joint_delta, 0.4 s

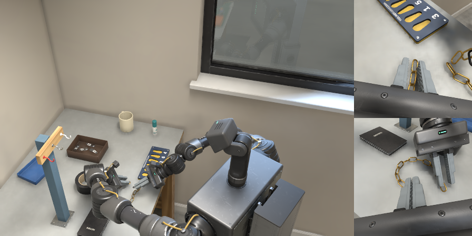R joints 60 33 -84 114 -20 -34 -123, 545 -3 870, 52 69 -50, 85 -43 29, 2. L joints 80 6 -104 43 -43 45 -155, 642 -17 827, -14 -74 -66, -91 36 -21, 17. Torso joints 687. Camera -351 850 2284, 48 -61 -63, -78 -62 1

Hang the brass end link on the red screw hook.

R500500500500500500500498 L496497498495504500500500
